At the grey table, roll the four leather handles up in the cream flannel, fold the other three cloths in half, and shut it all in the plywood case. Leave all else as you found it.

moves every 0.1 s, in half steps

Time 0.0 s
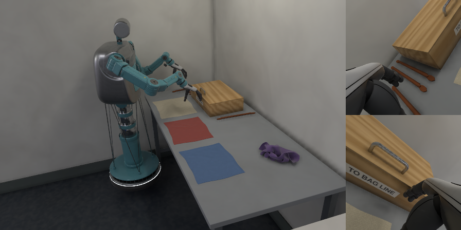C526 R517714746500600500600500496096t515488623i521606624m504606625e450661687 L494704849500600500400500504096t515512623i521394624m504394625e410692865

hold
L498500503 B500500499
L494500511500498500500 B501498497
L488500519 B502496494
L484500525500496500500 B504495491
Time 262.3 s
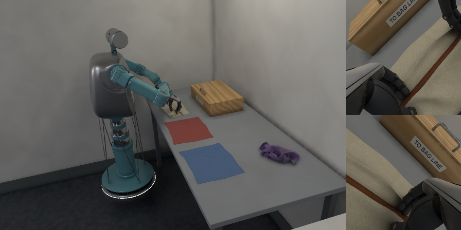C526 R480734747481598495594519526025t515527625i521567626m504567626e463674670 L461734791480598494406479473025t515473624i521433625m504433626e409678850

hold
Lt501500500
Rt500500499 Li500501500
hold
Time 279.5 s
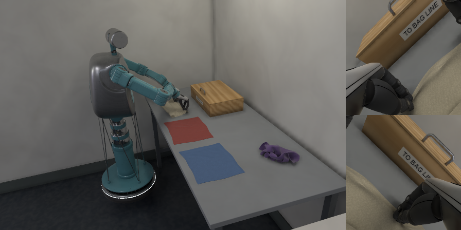C526 R499735753498600500596501528000t513547624i521545624m502550626e464675674 L484735797499600499404499473000t515461625i521450626m504454625e414677847

hold
hold
R501508496 Li497526486
hold
R502510497m503484491
Lt506459477
hold
Rt507537479
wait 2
R500504497 L497504500
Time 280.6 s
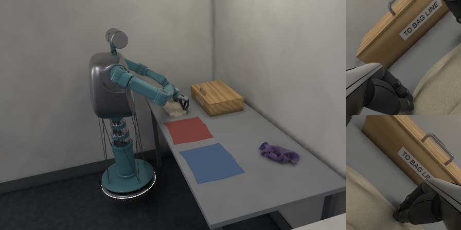C526 R499735753499600500596501527000t513548624i522545624m504551626e464675674 L484735797499600499404499473000t515461625i521450625m504454625e414677847

R497498498500500500500 L496498502
R495488496 L494488501
R494480495500500497500 L493478500501500498500
R495482496 L493480500
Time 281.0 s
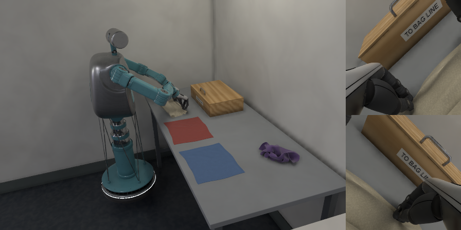C526 R498733752499600500596501527000t513549624i522545624m504551627e464674673 L483733797499600500404499472000t515461625i521450626m504454625e413677848

R497488498 L497488500
L500494500
R500498500 L500498500
hold
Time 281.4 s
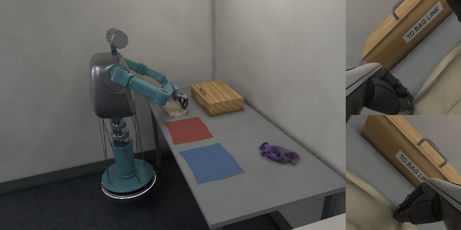C526 R498731752500600500596500527000t513549624i522545624m504551627e464674673 L482731797499600500404499472000t515461625i521450626m504454625e413676848

hold
hold
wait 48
R496492499501500496500 L494492498501500496500
R490482497502500491500 L485482496502500491500
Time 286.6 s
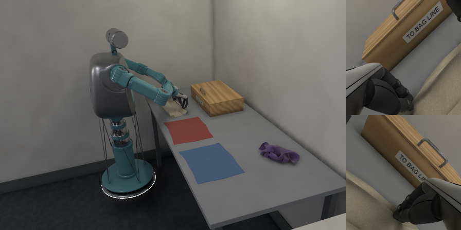C526 R498731752501600500596499527000t513549624i522545624m504551627e464674672 L482731797500600500404500472000t515461625i521450626m504454625e413676848

R484474495504500488500 L478474493504500488500
R480472493505500486500 L473472492505500484500
R476474492505500484500 L469476492505500484500
R469478492505500484500 L464480491505500484500
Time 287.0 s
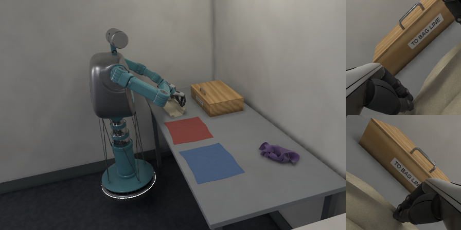C526 R494725751511599503595488527000t513549624i522545624m504551627e463674669 L477725796511599503405512473000t515461625i521450626m504454625e410677851

R464484491505500484500e494506485 L461484488505500484500e487508508
R464488488503500482500 L460488487505500484500e486510505
R464492491503500482500 L458494489506500485500e484514501
R463496490505500484500 L458498489506500482500e481518498
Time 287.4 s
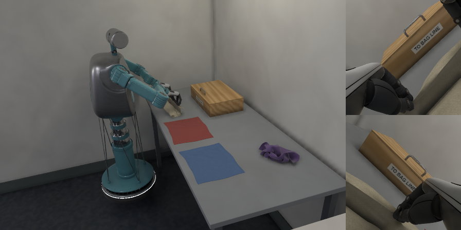C526 R487722749524597507593475527000t513549624i522545624m504551627e461676666 L469722793523597507407524473000t515461625i521450626m504454625e406679852

R461504488505500484500 L458504489506500482500
R461510488504500481500 L458510489506500482500
R463514490504500481500i496478487 L460514487506500482500
R462516491506500482500 L460516487506500482500
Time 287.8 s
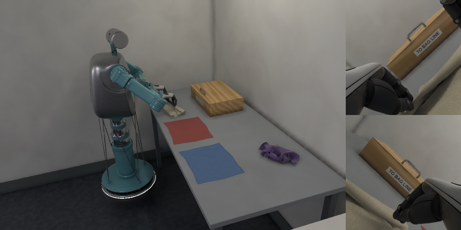C526 R479723747536593510589462526000t513550623i521545624m504550626e457681664 L461724791536593511411538475000t515461625i521450626m504454625e402685851

R463520490505500484500 L461518488505500484500
R464524491505500484500t502494501i500505502m500501499e482522501 L463522490504500485500e480520490
R468526493504500485500 L466524489504500485500e483518490
R470526493504500488500 L469526492504500488500e483518490
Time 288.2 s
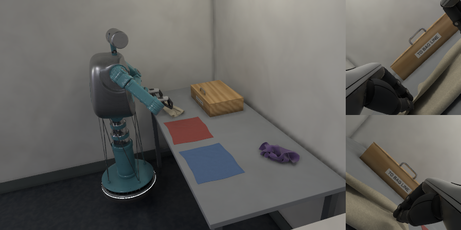C526 R472728745547587514584451524000t512547623i522548625m504552627e453686664 L453728789547587514416549476000t515461625i521450626m504454625e397689848

R478522493502500491500t503496501 L475522494503500492500e486516492
R484516495501500496500t502499500i500500499m500498499 L484514495502500494500
L492508497
Rt502497500i501502500m500499499
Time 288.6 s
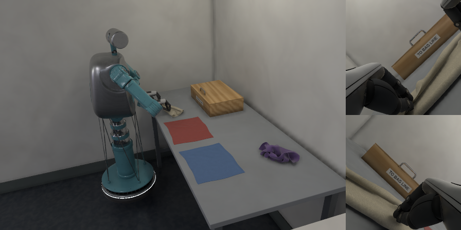C526 R468731744551585515582447523000t512546623i521547624m503551626e450689664 L449731788551585515419553477000t515461625i521450626m504454625e395692847

Rt502496500i501505501m500500499
Rt501497500i502505502
Rt501498500
Rt501500500i502503501
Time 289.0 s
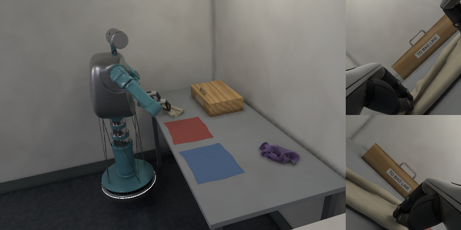C526 R469731744551585515582447523000t512545622i523549625m503552626e450689664 L449731788551585515418553477000t515461625i521450626m504454625e395692847

R503498500t501499500i501502501
R507488500497500508500t500488502i501510502m499511502
R516476502495500516500t499469503i501528503m498523503
R523466502494500525500t500460501i502539501m500536500
